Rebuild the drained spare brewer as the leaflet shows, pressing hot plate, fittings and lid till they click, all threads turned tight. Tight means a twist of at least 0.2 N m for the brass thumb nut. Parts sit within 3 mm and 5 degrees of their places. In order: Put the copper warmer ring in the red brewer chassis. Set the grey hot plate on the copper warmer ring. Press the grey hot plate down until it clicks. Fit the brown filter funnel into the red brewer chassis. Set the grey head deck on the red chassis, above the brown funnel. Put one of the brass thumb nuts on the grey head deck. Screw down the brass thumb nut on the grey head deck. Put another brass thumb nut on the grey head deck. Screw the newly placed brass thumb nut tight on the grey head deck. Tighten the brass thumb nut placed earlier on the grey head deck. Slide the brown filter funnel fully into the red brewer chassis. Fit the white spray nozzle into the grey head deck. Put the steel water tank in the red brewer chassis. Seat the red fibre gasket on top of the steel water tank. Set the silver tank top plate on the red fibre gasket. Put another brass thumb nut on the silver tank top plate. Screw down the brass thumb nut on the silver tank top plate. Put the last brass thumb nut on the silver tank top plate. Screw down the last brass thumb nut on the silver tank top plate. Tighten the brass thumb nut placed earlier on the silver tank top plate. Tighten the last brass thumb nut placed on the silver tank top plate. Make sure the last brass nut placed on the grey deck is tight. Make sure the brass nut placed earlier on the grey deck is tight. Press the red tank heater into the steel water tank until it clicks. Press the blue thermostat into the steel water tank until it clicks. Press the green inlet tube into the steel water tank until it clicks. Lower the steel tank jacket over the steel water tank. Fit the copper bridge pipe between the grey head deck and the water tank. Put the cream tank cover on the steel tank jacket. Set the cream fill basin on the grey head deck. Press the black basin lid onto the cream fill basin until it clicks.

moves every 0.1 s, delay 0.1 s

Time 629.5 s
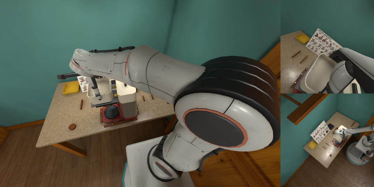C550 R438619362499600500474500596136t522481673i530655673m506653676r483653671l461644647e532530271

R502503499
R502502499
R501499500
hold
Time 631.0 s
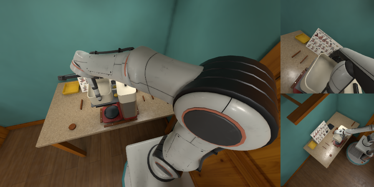C550 R438620362499600500473500596136t522478671i530657672m506656675r483655670l461646646e532530271

Rt497492495i500507495l500513491
Ri500504498l500510493
Rt500498499m500501499l499506495
R502498499l499504497
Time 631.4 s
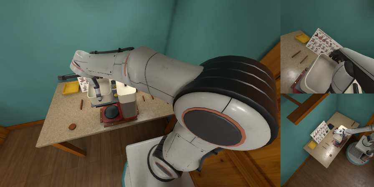C550 R438620362499600500473500596136t520470666i530664666m506664668r482665663l461658639e532530271

R502495499
R501491500
R501485500
R501482500
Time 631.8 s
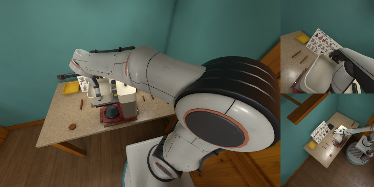C550 R438618362499600500474500596136t521470666i530664667m506664668r482665663l460661636e532530270

R501480499t500499500
R501482500
R501488500
R501493500
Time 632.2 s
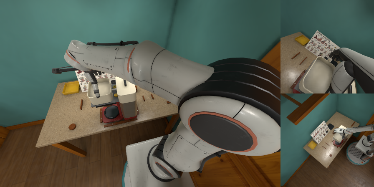C550 R438611362499600500474500596136t521469666i530664667m506664668r482665663l460661636e534530269

hold
hold
hold
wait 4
Ri500499501
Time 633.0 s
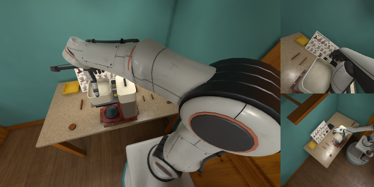C550 R438609362499600500474500596136t521469666i530664667m506664668r482665663l460661636e534530269

Rt500503503i501496504m500498502r500490503l500499501
Rt501508506i502489508m501493505r499446502l502474514
Rt501513508i503485509m503489508r501404470l506425511
Rt501514506i502489505m503488507r503414436l509402472
Rt500508503r500456440l507432435
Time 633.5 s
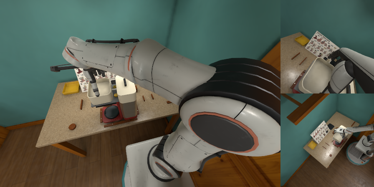C550 R438609362499600500474500596136t522476672i532654675m507657674r485600660l463623652e534530269

Rr501491468l503476448
Rr501499488l501499479
Rr501500493l501501494
Rr501500497
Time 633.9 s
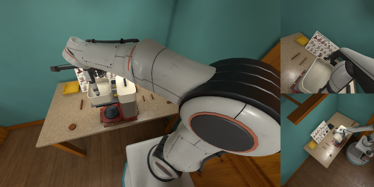C550 R438609362499600500474500596136t522485675i533648677m509650678r485557598l469555590e534530269

Rr501500498
Rr500500499l500500498
Rt500502501i500499501m500499500
R502499503t500512501i500489501m500493500
R504499509500499501500t500517501i500484501m500488500
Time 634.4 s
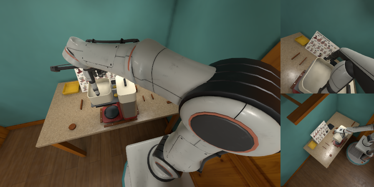C550 R438609362499600500474500596136t521486676i533648677m509649678r486557594l469555585e534530269

R507498518500498501500m500487500
R510496528500496500500t500511500i501490500m500487500l501500500
R513495538500495500500t500512500i501488500m500488500
R516495545500494500500t500515500i500488500m500488500
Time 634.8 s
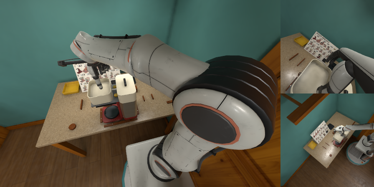C550 R441608372499600499469500595103t522505677i534628678m509631678r486557594l470555585e532530271

R517494549501494501500t500512500i500488500m500488500
R517494550501494501500t500510500i500488500m500488500
R517494550501494500500t500509500i500488500m500488500
R517495550501494500500t500509500i500488500m500488500
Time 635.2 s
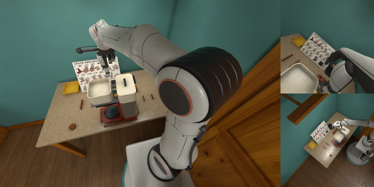C550 R448606393499600499460501592071t522521677i534612678m509615678r486557594l470555585e526531280

R517496550501494501500t500509500i500495500m500488500
R517498549501494501500t500507500i500495500m500495500
R516502547502494501500t500502500i500496500m500495500
R515509544502494501500t500502500i500497500
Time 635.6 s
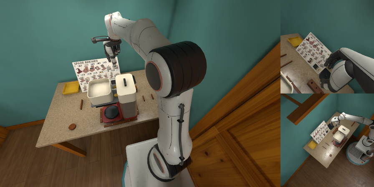C550 R455605414499600498451501587050t522531677i534602678m509603678r486557594l470555585e522535295

R514519539501495500500t500505499i499497499m500496499r500500499l500500499
R512528534501496500500t500501500i499500500m500499500r500501500
R510536530501496501500t500504500i500497500m500498500r500500499
R509541526501497501500t501511498i500494499m500495499r500500496l501501496
